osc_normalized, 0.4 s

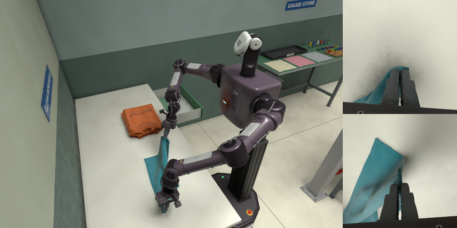R 453 -210 958, 38 12 -91, -78 -49 -39, 4. L 626 208 867, 21 3 -98, 98 3 21, 3. Base. Camera 796 776 1921, -30 -74 -60, -92 39 -3

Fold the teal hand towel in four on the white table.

[-0.308, 0.012, -0.282, -0.026, 0.108, 0.045, 0.95, -0.035, -0.017, -0.039, 0.001, 0.010, -0.005, 0.96, 0.000, 0.000, 0.000]
